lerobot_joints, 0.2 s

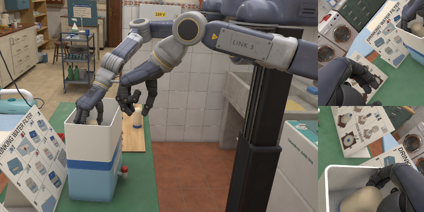R joints 17 81 -106 79 66 -38 30, 543 41 286, 1 0 -100, 71 71 0, 47, tips 15 16 125, 24 78 125, 6 78 125, -10 40 66, -21 39 59. L joints 98 93 -77 118 98 -63 1, 391 325 470, 0 -1 -100, -94 35 0, 20, tips 15 -30 124, 24 -65 126, 6 -65 126, -10 -40 66, -21 -39 59. Torso joints 821. Base. Camera 418 972 740, -11 -92 -37, -99 10 6
{"right_j1.pos": 17.2, "right_j2.pos": 81.4, "right_j3.pos": -106.2, "right_j4.pos": 78.7, "right_j5.pos": 65.6, "right_j6.pos": -38.3, "right_j7.pos": 29.9, "right_grip.pos": 49, "right_thumb_x.pos": 14.8, "right_thumb_y.pos": 16.0, "right_thumb_z.pos": 124.7, "right_index_x.pos": 23.8, "right_index_y.pos": 78.4, "right_index_z.pos": 125.4, "right_middle_x.pos": 6.2, "right_middle_y.pos": 78.0, "right_middle_z.pos": 125.4, "right_ring_x.pos": -10.1, "right_ring_y.pos": 40.2, "right_ring_z.pos": 66.0, "right_little_x.pos": -21.3, "right_little_y.pos": 39.2, "right_little_z.pos": 59.5, "left_j1.pos": 98.3, "left_j2.pos": 92.5, "left_j3.pos": -77.5, "left_j4.pos": 118.4, "left_j5.pos": 98.0, "left_j6.pos": -62.7, "left_j7.pos": 1.0, "left_grip.pos": 21, "left_thumb_x.pos": 15.2, "left_thumb_y.pos": -29.8, "left_thumb_z.pos": 124.1, "left_index_x.pos": 24.3, "left_index_y.pos": -64.5, "left_index_z.pos": 125.6, "left_middle_x.pos": 5.8, "left_middle_y.pos": -64.5, "left_middle_z.pos": 125.8, "left_ring_x.pos": -9.8, "left_ring_y.pos": -40.0, "left_ring_z.pos": 66.1, "left_little_x.pos": -21.4, "left_little_y.pos": -38.7, "left_little_z.pos": 59.3, "t1.pos": 821.0, "forward.pos": 0.0, "left.pos": 0.0, "turn_left.pos": 0.0}

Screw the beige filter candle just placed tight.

{"right_j1.pos": 17.3, "right_j2.pos": 81.4, "right_j3.pos": -106.1, "right_j4.pos": 78.2, "right_j5.pos": 66.8, "right_j6.pos": -37.9, "right_j7.pos": 27.9, "right_grip.pos": 32, "right_thumb_x.pos": 14.8, "right_thumb_y.pos": 22.1, "right_thumb_z.pos": 124.2, "right_index_x.pos": 23.3, "right_index_y.pos": 79.2, "right_index_z.pos": 125.4, "right_middle_x.pos": 6.2, "right_middle_y.pos": 78.2, "right_middle_z.pos": 124.9, "right_ring_x.pos": -10.2, "right_ring_y.pos": 39.8, "right_ring_z.pos": 66.3, "right_little_x.pos": -21.7, "right_little_y.pos": 39.4, "right_little_z.pos": 59.4, "left_j1.pos": 98.3, "left_j2.pos": 92.6, "left_j3.pos": -77.4, "left_j4.pos": 118.5, "left_j5.pos": 98.1, "left_j6.pos": -62.7, "left_j7.pos": 1.1, "left_grip.pos": 21, "left_thumb_x.pos": 15.4, "left_thumb_y.pos": -29.7, "left_thumb_z.pos": 124.2, "left_index_x.pos": 24.4, "left_index_y.pos": -65.0, "left_index_z.pos": 125.6, "left_middle_x.pos": 6.1, "left_middle_y.pos": -64.9, "left_middle_z.pos": 125.8, "left_ring_x.pos": -9.8, "left_ring_y.pos": -40.0, "left_ring_z.pos": 66.1, "left_little_x.pos": -21.2, "left_little_y.pos": -38.6, "left_little_z.pos": 59.2, "t1.pos": 821.0, "forward.pos": 0.0, "left.pos": 0.0, "turn_left.pos": 0.0}
